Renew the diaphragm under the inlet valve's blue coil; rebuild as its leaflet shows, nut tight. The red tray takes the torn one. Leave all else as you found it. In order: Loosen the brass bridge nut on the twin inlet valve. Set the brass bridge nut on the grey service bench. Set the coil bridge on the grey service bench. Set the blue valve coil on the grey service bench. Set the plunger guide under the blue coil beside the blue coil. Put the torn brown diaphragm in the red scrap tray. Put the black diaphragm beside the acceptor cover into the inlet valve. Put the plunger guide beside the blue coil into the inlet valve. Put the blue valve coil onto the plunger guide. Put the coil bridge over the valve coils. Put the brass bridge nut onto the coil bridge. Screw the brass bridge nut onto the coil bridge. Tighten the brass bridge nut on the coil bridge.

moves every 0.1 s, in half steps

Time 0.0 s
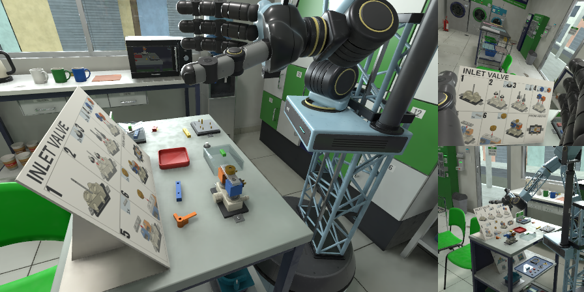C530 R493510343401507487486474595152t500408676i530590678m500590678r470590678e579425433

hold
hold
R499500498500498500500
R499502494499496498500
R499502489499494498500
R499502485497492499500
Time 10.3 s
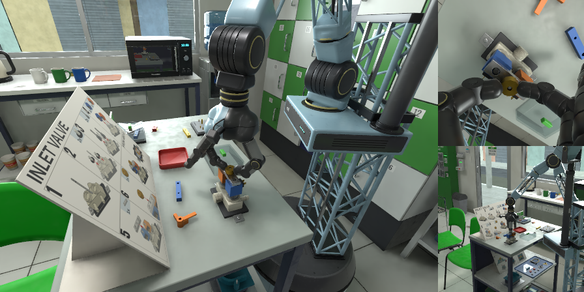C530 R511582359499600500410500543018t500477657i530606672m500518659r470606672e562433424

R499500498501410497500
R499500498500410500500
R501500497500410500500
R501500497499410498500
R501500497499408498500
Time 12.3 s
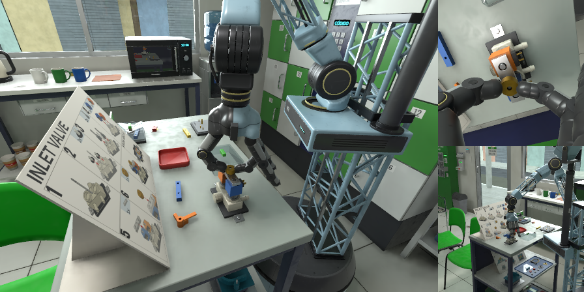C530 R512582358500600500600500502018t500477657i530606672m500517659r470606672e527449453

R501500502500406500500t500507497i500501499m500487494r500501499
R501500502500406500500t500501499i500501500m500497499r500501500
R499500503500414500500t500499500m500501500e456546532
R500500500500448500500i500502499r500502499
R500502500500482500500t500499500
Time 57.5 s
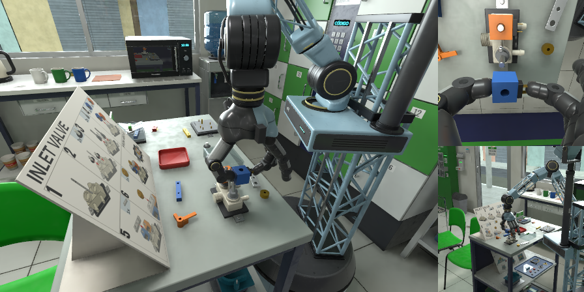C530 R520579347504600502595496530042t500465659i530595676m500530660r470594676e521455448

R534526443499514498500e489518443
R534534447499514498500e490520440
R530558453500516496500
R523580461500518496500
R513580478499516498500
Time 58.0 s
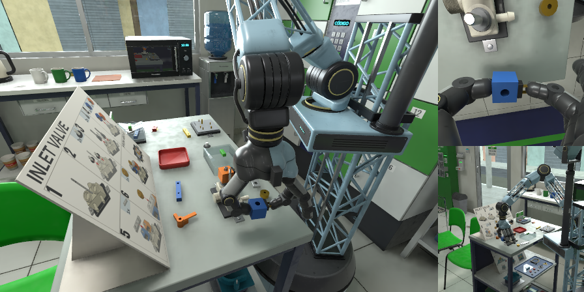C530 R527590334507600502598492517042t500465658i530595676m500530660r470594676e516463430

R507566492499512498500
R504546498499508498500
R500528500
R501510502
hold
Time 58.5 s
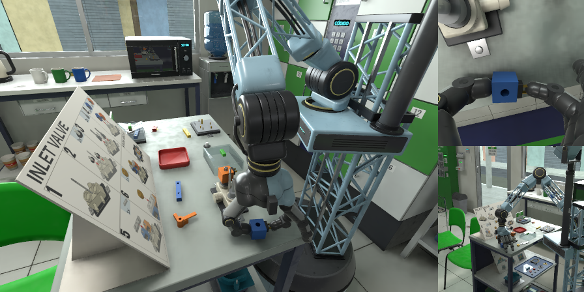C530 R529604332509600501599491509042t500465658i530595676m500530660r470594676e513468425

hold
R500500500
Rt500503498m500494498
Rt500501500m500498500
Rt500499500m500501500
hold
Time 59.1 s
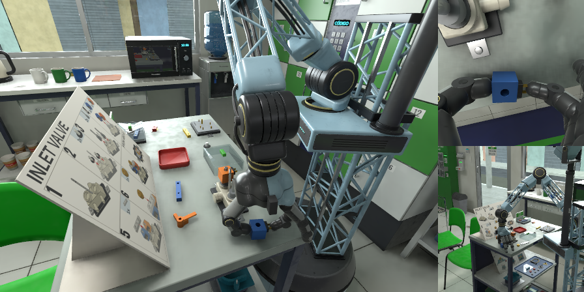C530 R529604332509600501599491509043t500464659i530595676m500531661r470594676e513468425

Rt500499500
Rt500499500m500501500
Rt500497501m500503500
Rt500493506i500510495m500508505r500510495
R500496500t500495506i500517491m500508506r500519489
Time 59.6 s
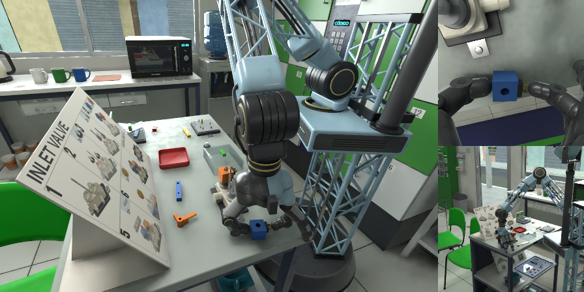C530 R529604332509600501599491509047t500462659i530595676m500533661r470594676e513468425

R500484500496500502500t500498503i500517491m500504505r500520489
R499464503492504502500t500502500i500516490r500519487
R498436505486510503500i500514490m500499500r500512491
R497418511478514505500t500503497i500512490m500498497r500509492
R489418522476514506500t500508494m500495494r500506495e543438588
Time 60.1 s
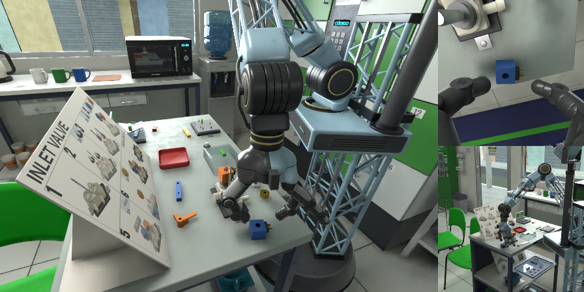C530 R528591332506599489600495504055t500460664i530621660m500538666r470621660e520457435

R481428530477514503500t500511494m500492494
R473444536479514502500m500490496
R468464543479512502500m500489498
R464484552480510501500t500503500m500490500
R456500558479512499500t500503501m500495500
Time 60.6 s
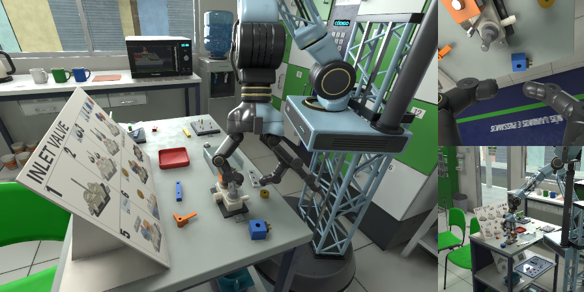C530 R521578343500595470600498492030t500471657i530624657m500525660r470625657e530447459

R459508552479510499500t500505501m500495500
R474516538487506500500t500504500
R486518521494504501500t500503500m500497500
R494510505t500503500
Rt500500499m500499500
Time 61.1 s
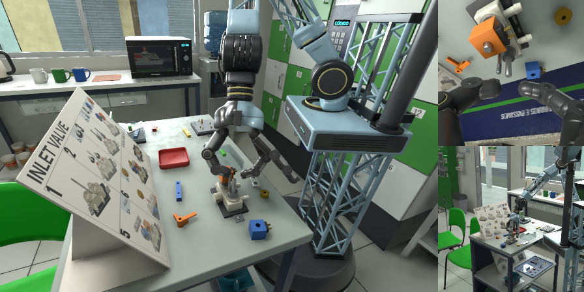C530 R514581351498591459599497486021t500475658i530624657m500520660r470625657e531447469

R499500503500500500500t500502498i500497503m500496498r500496503
Rt500502500i500501500m500500501r500500501
R500504500t500501500i500500501m500498500
R500514500t500500501i500501499m500502501
R500526500t500501500
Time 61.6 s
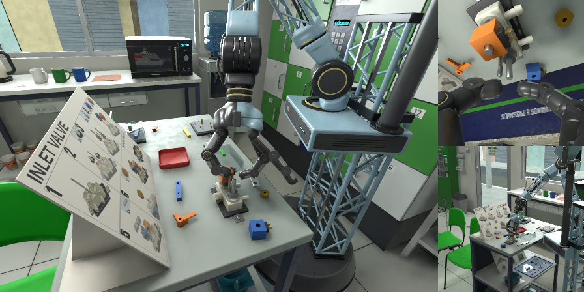C530 R514583351498591460599497486018t500477658i530624657m500518660r470624657e531447468

R500532500i500501499
R501532502t500503500m500496500
R501526502t500505500i500503497m500495500
R501518502t500505500m500495500
Rt500504500m500495500
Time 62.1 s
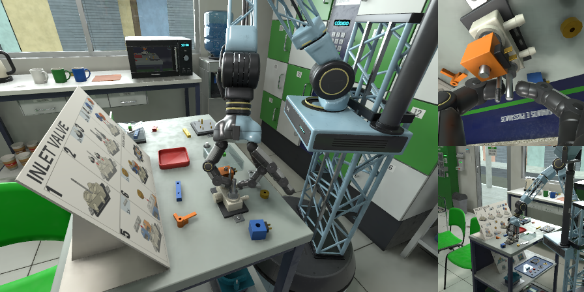C530 R514590351498591459599496487012t500480658i530622659m500516660r470624657e529449463

Rt500504500m500495500
Rm500495500
R500500500t500500499m500498498
Rt500501498i500501499m500496497r500496504
Rt500503497i500497503m500493495r500493506
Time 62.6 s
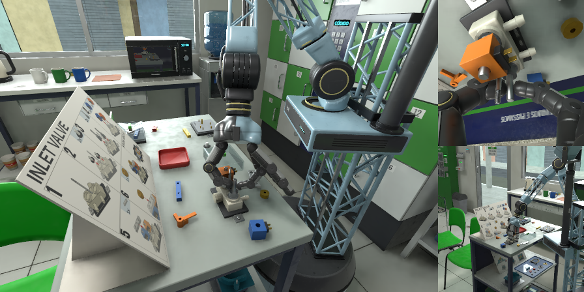C530 R514590351498591459599497486007t500482658i530620661m500512660r470624657e529448463

Ri500493505
R500496500t500505498i500492506m500493497r500492506
R500488500i500493505r500492506
R500480500i500492505r500492506
R500476500i500493505r500492505
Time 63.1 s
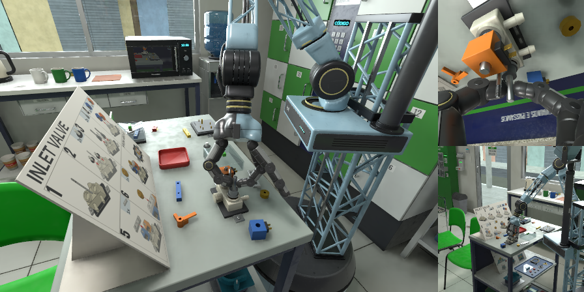C530 R514588351497591460599497486005t500483657i530610669m500512660r470612667e529448465

R500478500i500494504r500492505
Ri500495503r500492505
Ri500500499r500492505
Ri500500499r500494503
Ri500498501r500497501
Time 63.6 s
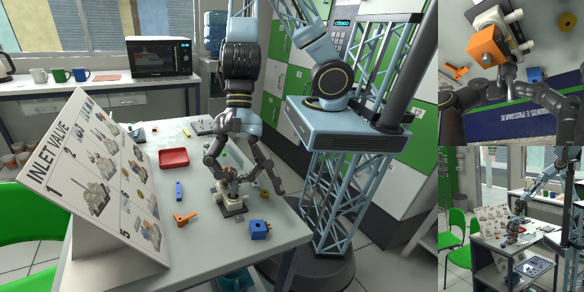C530 R514585351498591460599497486005t500483657i530604672m500512660r470600674e530448467

R501498493500504500500i500494503r500498500
R500500478500510500500i500493503r500497501
R501502462502518499500i500496502r500496502e517484442
R499506449502524499500i500496502e516486427
R500508442503528501500e513490419
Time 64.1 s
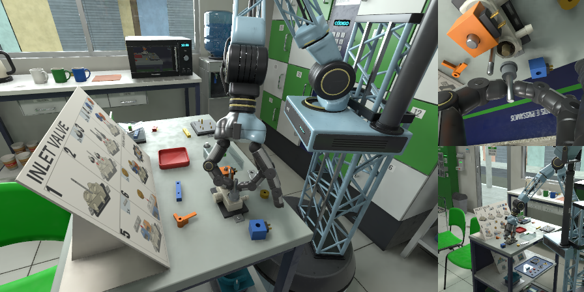C530 R514586345494592460597496477005t500483657i530598675m500512660r470596676e533445455

R500508437503530501500e510494419
R500512439501530502500e510498419
R500516442499528503500e507502422
R500520446499528503500e503510427
R501532457499530503500e495518433
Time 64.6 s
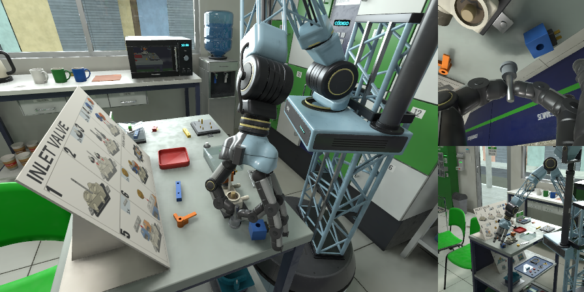C530 R513590329484592464587496451005t500483657i530595676m500512660r470595676e533446435

R502546470498528501500e495520433
R500542482498520501500e507510443
R499528494499510503500e515500459
R501512502e512498480
Re506498495
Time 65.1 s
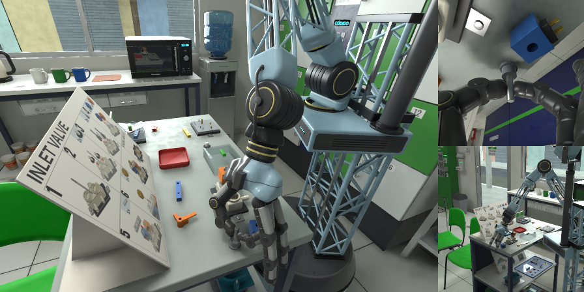C530 R513599323477591467577497436005t500483657i530595676m500512660r470595676e534449422

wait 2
Rt500502499m500496498
Rt500501500m500499500
Rt500499500m500501500
hold
Rt500498499m500501499
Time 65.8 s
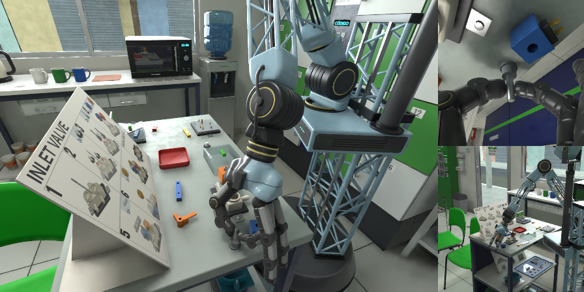C530 R513599323476591467577497436008t500482658i530595676m500514660r470595676e534449422

hold
Rt500495500m500504500
R500498500500498500500m500504500
R498486501502496499500t500497500i500505497m500504500r500505497
R498470505506492499500t500500501i500517491r500517491
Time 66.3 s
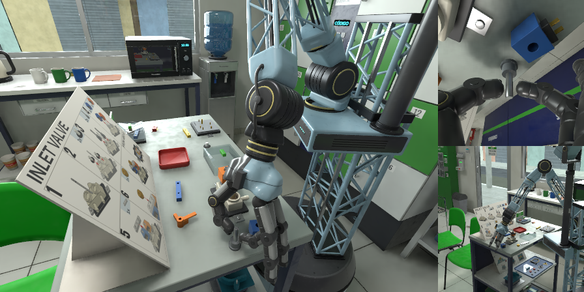C530 R513598323477592467578497437016t500478657i530596676m500517660r470596676e534449423

R498462514513484498500i500522486r500522486
R500462522518478495500i500520486m500501500r500518488
R500464531520474494500i500512491r500513490
R499470547523470493500i500511491r500509493
R501480564524466490500i500508493r500507495
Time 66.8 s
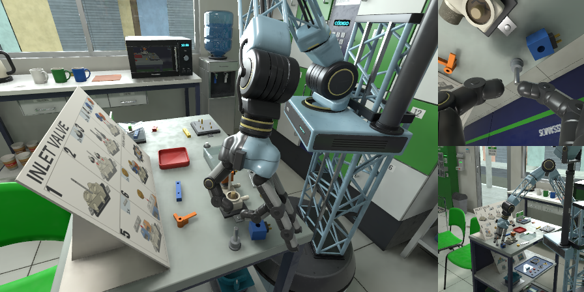C530 R513588331486597479589503455017t500479658i530620661m500519660r470621660e528450437

R500490563521466489500i500504496
R500500558520468490500
R500508561521466489500e457536540
R500516565522466486500i500501499
R499522550517474489500
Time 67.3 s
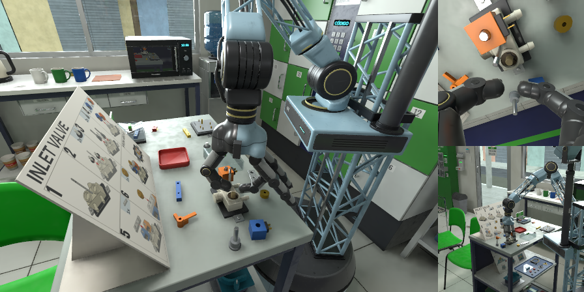C530 R514588349500600495599499487017t500479658i530624657m500519660r470624657e518458450

R500524527510486493500
R501518511505494497500
hold
R503500501
hold
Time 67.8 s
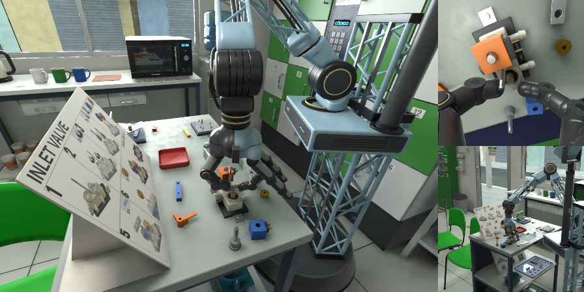C530 R514592352503600500600497494017t500479658i530624657m500519660r470624657e515461450

hold
R500508500
R500516500t500502500m500499500
R500518500t500505500m500495500
R501516502
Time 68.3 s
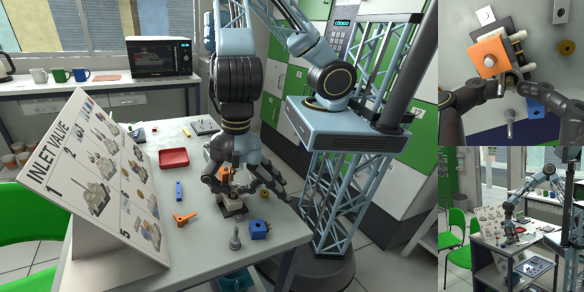C530 R514595352503600500600497493012t500481658i530624657m500517660r470624657e514462449

R501510502t500504500m500495500
Rt500504500m500495500
Rt500499500m500495500
Rm500499500
Rt500501498i500498502m500498498r500499501
Rt500503498i500494505m500496497r500495504
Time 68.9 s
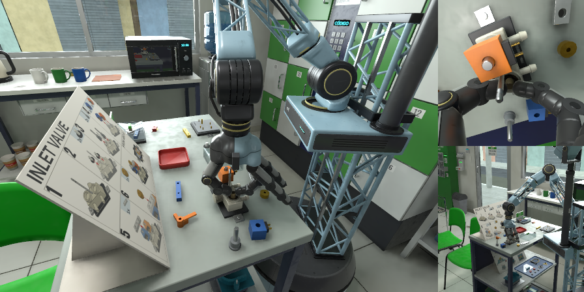C530 R514596352503600500600497493006t500483658i530624658m500512660r470624658e514463449

Ri500493506r500492507
Rt500503499i500492506r500492506
R500494500i500492506r500492506
R500488500i500492506r500493505
R500484500i500492505r500492505
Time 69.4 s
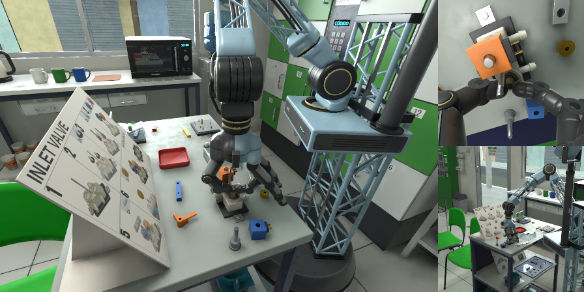C530 R514594352503600500600497493005t500484657i530613666m500512659r470613666e514462449

R501484502i500492505r500492505
R501490502i500492505r500493504
Ri500493504r500493504
hold
Ri500496502r500495502
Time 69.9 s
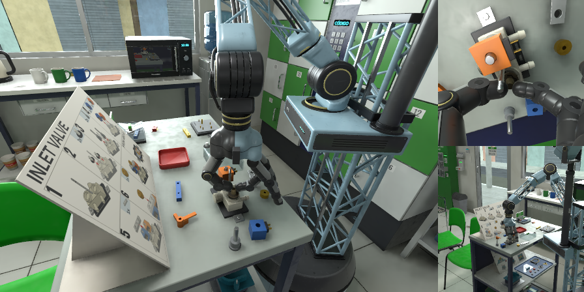C530 R514592352503600500600497493005t500484658i530602673m500512659r470602673e515461450

R500496500
R500482500
R500464500
R500440500498508501500e525474523
R499420503496516502500e541460533
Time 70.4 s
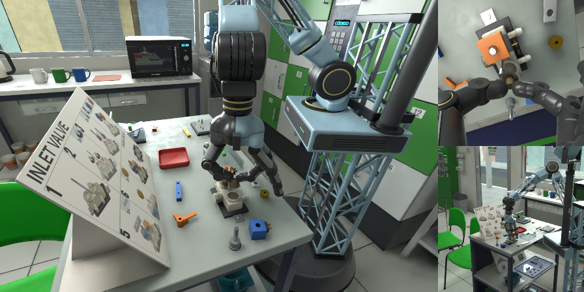C530 R514582352502600499599497489005t500484658i530600674m500512659r470600673e518457453

R492410511494520505500e554448540
R483414520492524506500
R465442541491526505500
R446470561493526504500
R435488576490528503500
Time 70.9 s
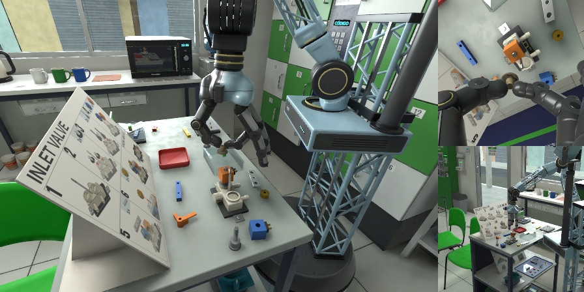C530 R505566363496600491594501467005t500484658i530600674m500512659r470600673e533445466

R432496577488528504500
R431500580491528505500
R433502579491528505500
R432500577488528504500
R431500580488528504500e524504560
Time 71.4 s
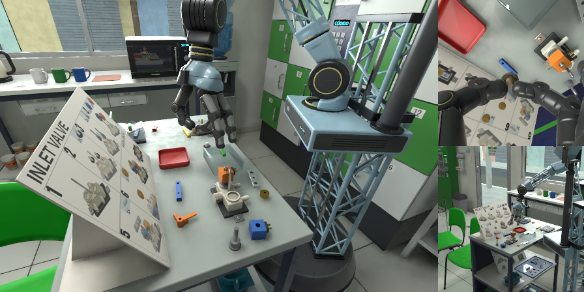C530 R486566384489598483582499443005t500484658i530600674m500512659r470600673e542443483

R431502580488528504500
R433504577488526504500
R441518568487524502500
R452540556489524501500
R470570533489526501500
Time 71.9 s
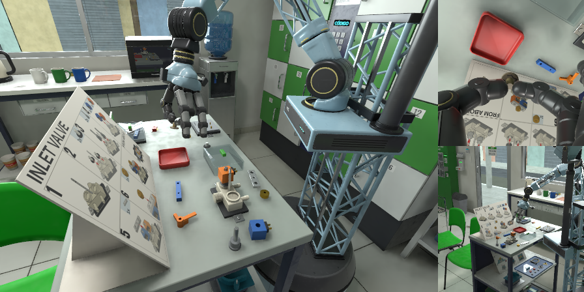C530 R471571402484596475568493427005t500484658i530600674m500512659r470600673e544446496

R488590513487526502500
R499596503489522501500
R503588501492516502500
R504568500
R504544500498502501500
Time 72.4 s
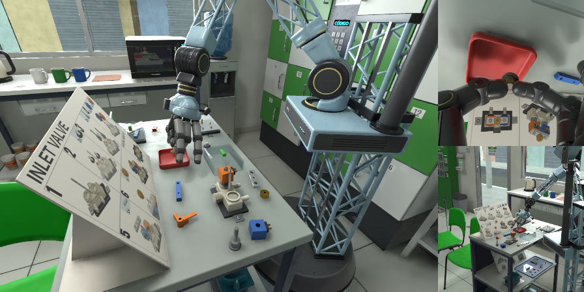C530 R469593403479593471554486417005t500484658i530600674m500512659r470600673e536449489

R504520500
R502506499
hold
hold
R500510500
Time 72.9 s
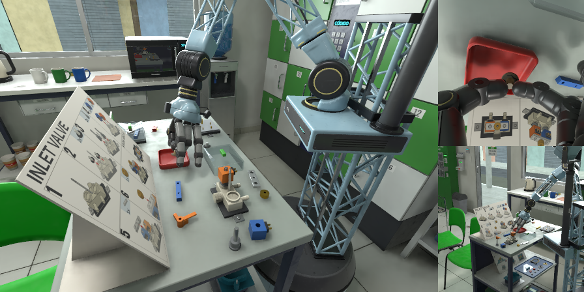C530 R469596403479593470554486417005t500484658i530600674m500512659r470600673e534450488

R502522499
R501526497
R500518500
R501510502
R500502500
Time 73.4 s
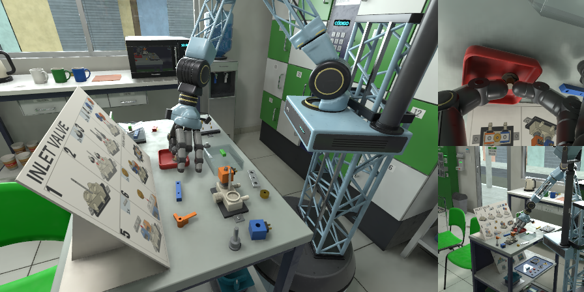C530 R470601403479593470554486417005t500484658i530600674m500512659r470600673e532451485

hold
hold
Rm500497499
Rt500501500m500499500
Rt500499500m500501500
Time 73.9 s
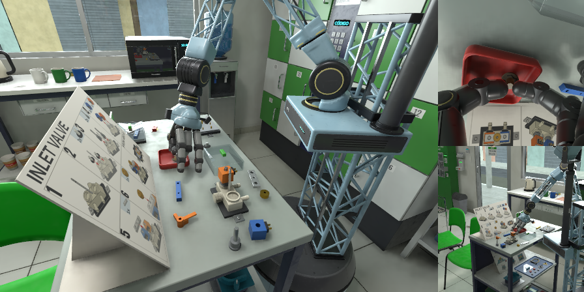C530 R469601403479593470554486417005t500484658i530600674m500512660r470600673e532451485

hold
Rt500498500m500501500
Rt500496500i500509495m500505500r500509495
R502492504499504498500t500497500i500515491r500514492
R503484505500510496500i500516490r500515491
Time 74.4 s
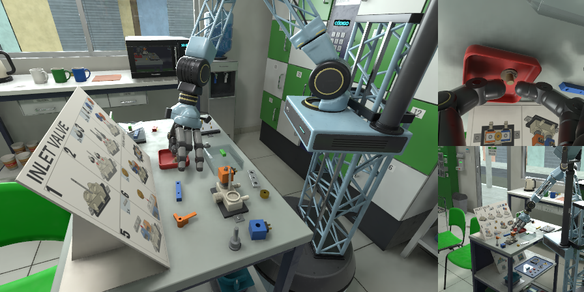C530 R470601403479593470553485416011t500481658i530607670m500515659r470607670e532451485

R507484510498522492500i500515489r500513491
R512488514498532487500t500499500i500511492m500502500r500511492
R516492519499542485500t500498500r500509493
R521494523498552483500i500504496
R523496522497554481500i500502498
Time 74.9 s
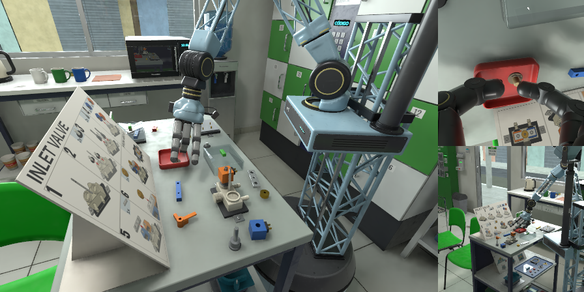C530 R474597408481595476514479403016t500479657i530623658m500518660r470623658e538445481

R522496525497554481500r500502499
R521498528498554483500e521480476
R522500525501554484500e519482472
R522500525502556486500e520482469
R522500525500556487500r500502498e522482469
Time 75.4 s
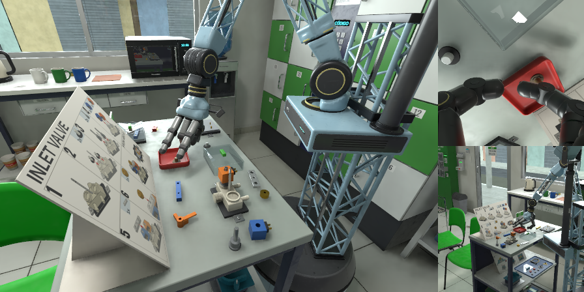C530 R479597415484597483465478409016t500479657i530625657m500518660r470623659e544439474

R523498524500554487500r500502498
R522500525500554487500
R521500523501556488500
R522500525503556489500r500503497
R522500525504556491500
